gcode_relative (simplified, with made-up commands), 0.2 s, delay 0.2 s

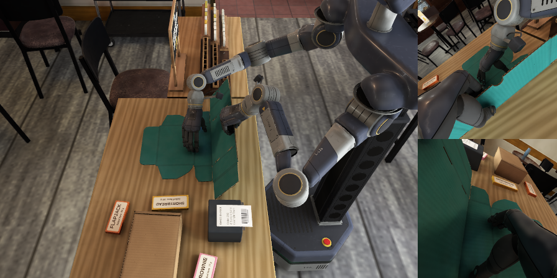R 551 -42 818, -18 11 -98, 35 93 4, 96, tips 15 -13 123, 21 106 124, 4 106 126, -13 107 122, -28 104 102. L 430 10 956, -11 -16 -98, -98 20 7, 0, tips 16 -34 123, 21 -47 124, 4 -44 124, -12 -43 120, -27 -49 109. Base. Camera 547 828 1843, -2 -65 -76, -100 3 0

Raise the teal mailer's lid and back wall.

T2 G91 G1 X-23.2 Y-0.4 Z-20.9
